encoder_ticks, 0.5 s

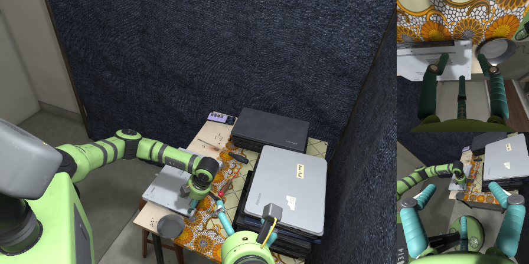R joints 50 32 -12 126 -90 88 -8, 430 -57 463, 27 85 -45, 96 -26 9, 102. L joints 52 44 -67 91 -119 103 19, 443 295 86, -18 24 -95, -39 -91 -15, 64. Torso joints 713. Camera 242 -349 994, 26 72 -64, 94 -34 0
2619,2410,1912,3484,1022,3046,1959,102,2643,2554,1290,3083,691,3222,2269,64,713

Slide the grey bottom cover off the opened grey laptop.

2619,2410,1912,3483,1023,3046,1958,102,2630,2538,1277,3049,674,3198,2260,64,713
